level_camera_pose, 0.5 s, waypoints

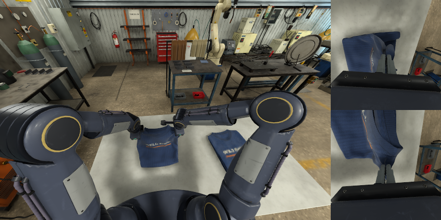R 70 584 436, -4 93 37, -10 -37 92, 3. L -169 584 411, -4 93 37, -10 -37 92, 3. Base. Camera 1607, 0 68 73, 100 0 0
R517646359496593537490463592003 L458646353496593537490463592003 B500500500

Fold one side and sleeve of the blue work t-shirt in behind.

R519634346495588547490452587000 L459634340495588547490453588000
